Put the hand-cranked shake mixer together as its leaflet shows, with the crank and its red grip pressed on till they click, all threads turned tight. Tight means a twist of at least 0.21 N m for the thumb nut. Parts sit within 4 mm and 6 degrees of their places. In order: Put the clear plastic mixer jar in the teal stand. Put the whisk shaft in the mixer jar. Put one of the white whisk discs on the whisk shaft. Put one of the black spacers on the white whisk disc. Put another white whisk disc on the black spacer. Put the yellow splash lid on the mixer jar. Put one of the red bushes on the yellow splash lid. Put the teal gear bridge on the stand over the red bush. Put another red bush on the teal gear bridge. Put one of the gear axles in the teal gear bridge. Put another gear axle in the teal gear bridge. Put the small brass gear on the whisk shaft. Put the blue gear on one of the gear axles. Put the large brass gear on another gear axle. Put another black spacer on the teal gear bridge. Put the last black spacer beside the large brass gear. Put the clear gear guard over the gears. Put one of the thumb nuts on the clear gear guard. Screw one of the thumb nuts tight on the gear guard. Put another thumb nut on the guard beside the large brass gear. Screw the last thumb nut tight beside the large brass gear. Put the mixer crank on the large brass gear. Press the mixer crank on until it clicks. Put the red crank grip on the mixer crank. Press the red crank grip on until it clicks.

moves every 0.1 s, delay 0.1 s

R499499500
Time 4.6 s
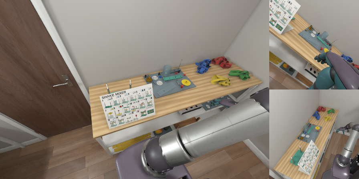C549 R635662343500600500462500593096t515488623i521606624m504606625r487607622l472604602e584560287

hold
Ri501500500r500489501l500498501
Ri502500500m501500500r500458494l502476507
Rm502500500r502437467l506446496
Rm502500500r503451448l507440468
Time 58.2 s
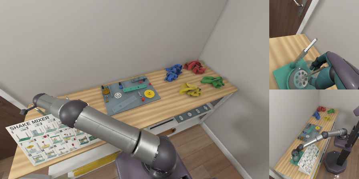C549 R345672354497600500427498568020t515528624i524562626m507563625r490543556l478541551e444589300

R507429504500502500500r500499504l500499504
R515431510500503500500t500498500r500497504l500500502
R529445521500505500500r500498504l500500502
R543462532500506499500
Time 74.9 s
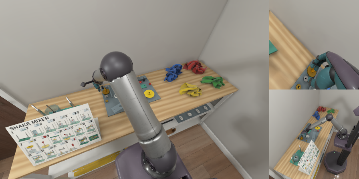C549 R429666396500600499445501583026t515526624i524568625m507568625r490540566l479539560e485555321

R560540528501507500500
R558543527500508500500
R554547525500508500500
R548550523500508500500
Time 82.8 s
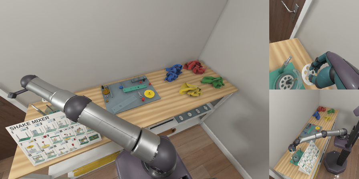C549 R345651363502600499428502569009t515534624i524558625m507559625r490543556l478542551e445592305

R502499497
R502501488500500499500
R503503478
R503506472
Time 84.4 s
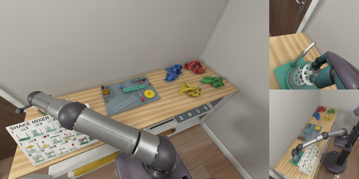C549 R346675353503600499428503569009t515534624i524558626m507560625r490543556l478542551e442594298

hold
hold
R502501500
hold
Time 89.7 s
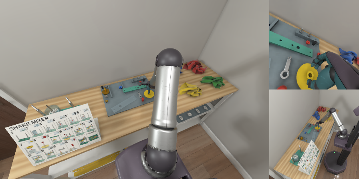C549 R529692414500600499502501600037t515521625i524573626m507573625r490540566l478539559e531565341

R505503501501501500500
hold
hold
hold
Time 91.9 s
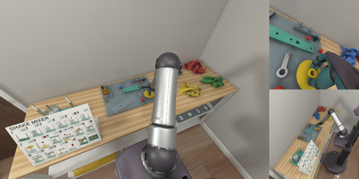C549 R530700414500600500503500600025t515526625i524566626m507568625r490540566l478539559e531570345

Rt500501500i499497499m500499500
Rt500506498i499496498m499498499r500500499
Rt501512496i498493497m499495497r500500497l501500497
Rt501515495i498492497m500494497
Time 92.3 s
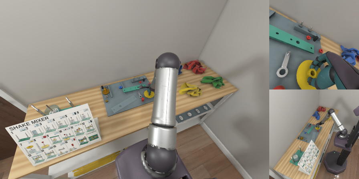C549 R530700414500600500503500600022t515528624i524564626m506566625r490540565l478539559e531571345

Rt501514496r500500497
Ri499492498m500494498r500500497l501500498
Rl500500498
R501497500r500500497l500500498
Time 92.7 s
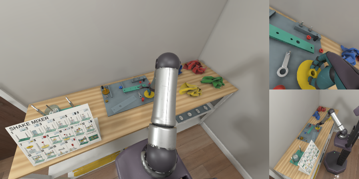C549 R530700414500600500503500600021t515528624i524563625m506566625r490540561l479539555e531571345

R500491500l500500498
R500484500r500501497l500501498
R500477499
R500473499
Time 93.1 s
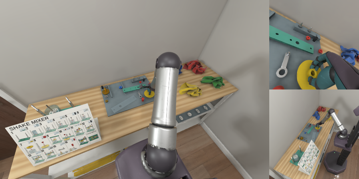C549 R530698414500600500503500600021t515528624i524563626m506566625r490541558l479540553e531568343

R500478499r499501498l500501499
hold
hold
Rr500502499l500501499
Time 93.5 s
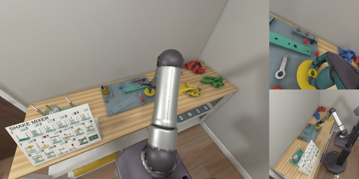C549 R530692414500600500503500600021t515528624i524563626m506566625r490542556l478541552e531564341

hold
hold
R487496496500499500500
R473493493500497500500
R454489490500495500500
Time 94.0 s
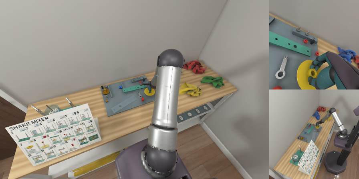C549 R529691414500600500502500600021t515528624i524563626m506566625r490543556l478542551e529563340

R442486488500494500500
R434484488500493500500
R431483488500493501500
R430483488500493501500
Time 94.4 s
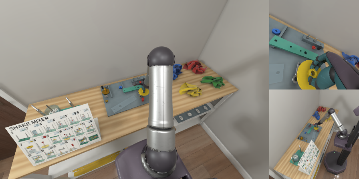C549 R511687410500600500496500600021t515528624i524563626m506566625r490543556l478542551e515559337

R429483488500493501500
R429483488500492500500
R429483488500492500500
R429483488500492500500
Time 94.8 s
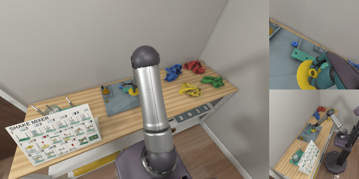C549 R489682407500600500488500599021t515528624i524563626m506566625r490543556l478542551e500557331

R429483488500493500500
R430483488500493500500
R430483487500493501500
R430483487500492501500
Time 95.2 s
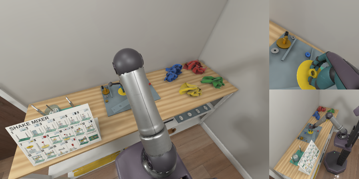C549 R467677403500600499480501598021t515528624i524563626m506566625r490543556l478542551e487556323

R430483487500492500500
R430483487500492500500
R430483487501493500500
R430483486501493501500
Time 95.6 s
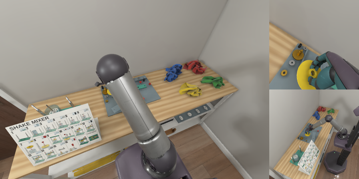C549 R444672400499600499472501596021t515528624i524563626m506566625r490543556l478542551e476557316

R430483485500493501500
R431483485500492501500
R431483485500492500500
R432483484500492500500
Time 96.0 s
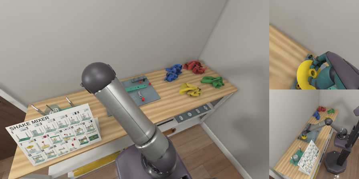C549 R422667395499600499464500593021t515528624i524563626m506566625r490543556l478542551e468560310

R431483483500492501500
R432483482500493501500
R432482482500493501500
R432482480500493501500
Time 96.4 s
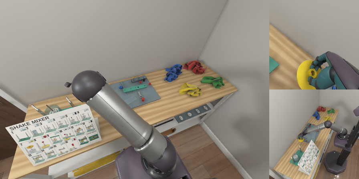C549 R400662390499600499456500590021t515528624i524563626m506566625r490543556l478542551e461565306

R432482479500492501500
R433483478500492501500
R434483476500492500500
R435483474500493500500
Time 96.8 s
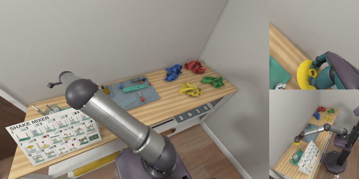C549 R379657384499600499449500586021t515528624i524563626m506566625r490543556l478542551e454573304

R436483471500493501500
R438483467500493501500
R443484465500493501500
R453486465500493501500
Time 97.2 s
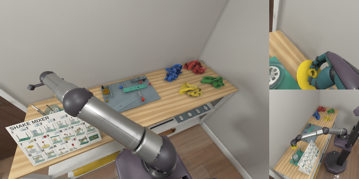C549 R358652375499600499443501582021t515528624i524563626m506566625r490543556l478542551e448584304

R465489469
R480492479500497501500
hold
hold
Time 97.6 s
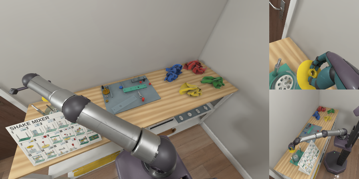C549 R347649366498600499438500579021t515528624i524563626m506566625r490543556l478542551e445591304

hold
hold
hold
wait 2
R504498499
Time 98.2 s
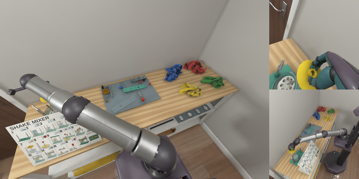C549 R346649366498600498438500579021t515528624i524563626m506566625r490543556l478542551e445591303

hold
hold
hold
hold
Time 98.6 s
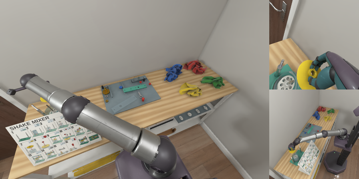C549 R347649366498600498438500579021t515528624i524563626m506566625r490543556l478542551e445590303

R501500491
R500501482501500499500
R499504473
R498507469
R499508472
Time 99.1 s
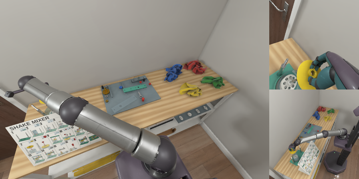C549 R346650361499600499438500579021t515528624i524563626m506566625r490543556l478542551e444587298

R499509478
R501509486
R501508492
R501508496
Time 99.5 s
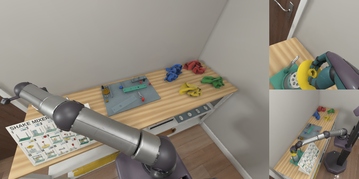C549 R346653354499600499438500579021t515528624i524563626m506566625r490543556l478542551e444586294

R502511498
R502518499
R502526499
R502534499
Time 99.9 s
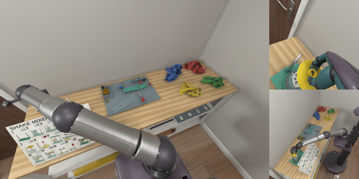C549 R345657354499600499438500579021t515528624i524563626m506566625r490543556l478542551e443588294

R502538499
R501534499
R502528499
R502517500t502514496i498491497
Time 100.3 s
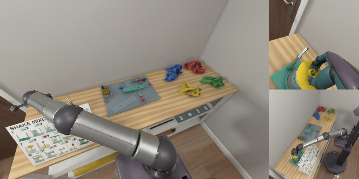C549 R346669354499600499438500579021t515528624i524563626m506566625r490543556l478542551e441593294

hold
hold
hold
hold
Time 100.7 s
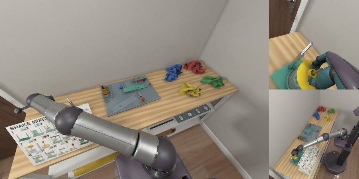C549 R346672354499600499438500579021t515528624i524563625m506565625r490543556l478542551e441594294

R501499499t501507498i499496499m500497499
R501498499t499500500i500500501m500499500
R502497499t500498500i500502500m500502500
R502494499t500496500i500504500m500504500
R502482499t500495500i500508499m500506500r500499502l500499501
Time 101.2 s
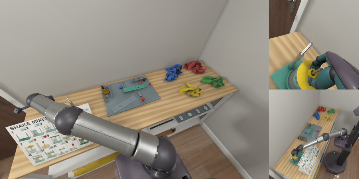C549 R346672354499600499438500579026t515525624i524565626m506568625r490543556l478542551e441594294

R502467499t500499500i500504499m500502500l500500503
R503449500i500502500r500498506l501498505
R507438502500501500500r500499504l501497504
R520438509500503500500l501498504e514464495
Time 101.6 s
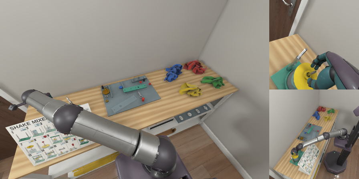C549 R346659354499600499438500579031t515524624i524570625m506570625r490541561l478540555e443587294

R537446516500505500500r500500502l500499504
R553461524500506500500l500500503
R563474528500507500500r500500502
R568486531500507500500r500500502
